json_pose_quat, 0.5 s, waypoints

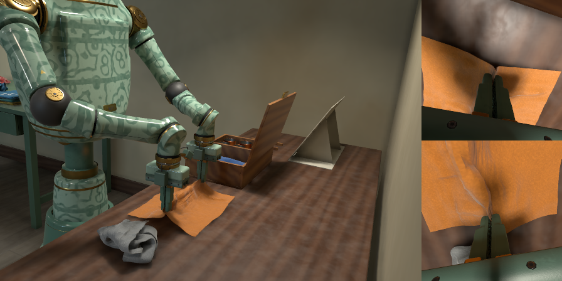R 449 -118 53, 0 -1 -100, 100 8 0, 2. L 434 121 53, 1 -1 -100, 100 6 1, 2. Base. Camera 946 -898 516, -42 87 -28, 89 45 7
{"right": {"position": [0.449, -0.118, 0.053], "rotation": [0.002, 0.679, 0.734, -0.002], "gripper": 0.002}, "left": {"position": [0.434, 0.121, 0.053], "rotation": [0.008, 0.686, 0.728, -0.002], "gripper": 0.002}, "base": [0.000, 0.000, 0.000]}

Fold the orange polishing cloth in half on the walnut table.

{"right": {"position": [0.455, -0.119, 0.116], "rotation": [0.001, 0.679, 0.734, -0.004], "gripper": 0.000}, "left": {"position": [0.440, 0.124, 0.116], "rotation": [0.006, 0.686, 0.728, -0.003], "gripper": 0.000}}
